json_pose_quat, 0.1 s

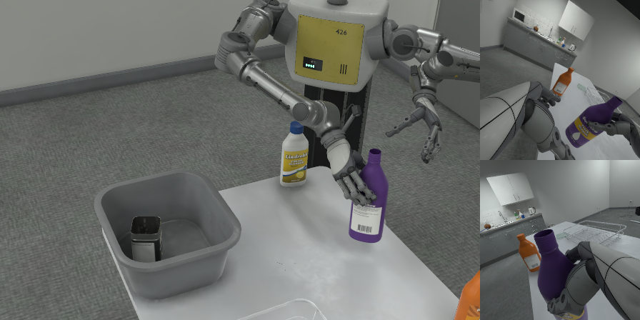R 711 277 217, -3 75 -66, 100 4 0, 62, tips 12 11 134, 24 89 136, 7 90 135, -11 89 131. L 528 330 261, 74 -47 -49, -49 -87 9, 104, tips 9 10 133, 25 -112 135, 6 -113 135, -11 -113 131. Camera 2106 430 1200, -78 -29 -55, -36 93 2
{"right": {"position": [0.711, 0.277, 0.217], "rotation": [0.298, -0.630, -0.657, -0.288], "gripper": 0.062, "thumb": [0.012, 0.011, 0.134], "index": [0.024, 0.089, 0.136], "middle": [0.007, 0.090, 0.135], "ring": [-0.011, 0.089, 0.131]}, "left": {"position": [0.528, 0.330, 0.261], "rotation": [0.166, 0.840, -0.195, 0.478], "gripper": 0.104, "thumb": [0.009, 0.010, 0.133], "index": [0.025, -0.112, 0.135], "middle": [0.006, -0.113, 0.135], "ring": [-0.011, -0.113, 0.131]}}

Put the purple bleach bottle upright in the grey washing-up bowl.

{"right": {"position": [0.711, 0.276, 0.224], "gripper": 0.047, "thumb": [0.014, 0.045, 0.128], "index": [0.024, 0.073, 0.134], "middle": [0.007, 0.077, 0.133], "ring": [-0.011, 0.085, 0.131]}, "left": {"position": [0.527, 0.330, 0.261], "rotation": [0.166, 0.840, -0.196, 0.478]}}
